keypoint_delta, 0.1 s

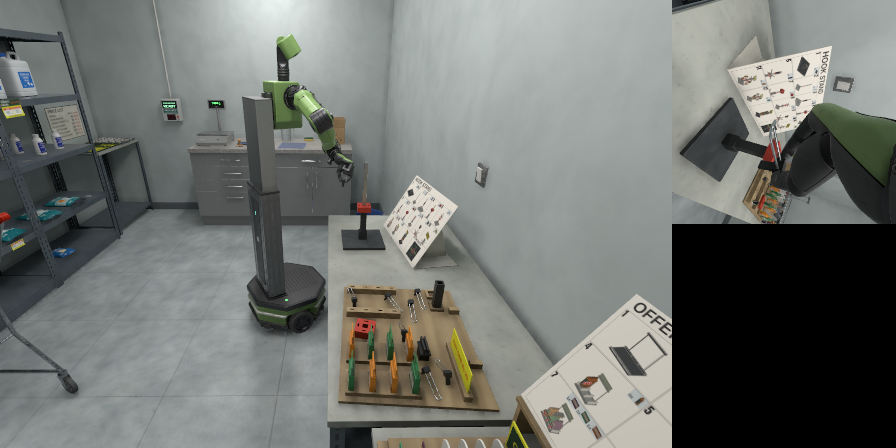R 44 486 1582, -17 55 -82, 99 6 -16, 5, tips 15 33 124, 15 60 125, 6 45 63, -10 43 55. Base. Camera 1579, 0 42 91, 100 -1 0

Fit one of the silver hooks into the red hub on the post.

R541503477502496497492491496t502514496i502487495m500500500r500499500 B500500500
